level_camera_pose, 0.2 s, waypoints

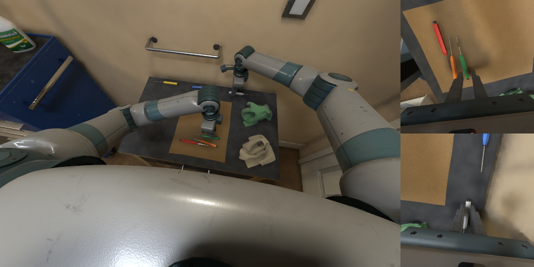R 195 697 584, 1 99 10, 14 -10 98, 15. L 60 651 300, 12 99 -1, 28 -3 96, 24. Base. Camera 1471, 0 91 41, 100 0 0
R549674396501599510514490598015 L515663325512599499528497596024 B500500500

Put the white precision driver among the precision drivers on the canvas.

R549674396501600510514490598010 L508661330513599500545494589024
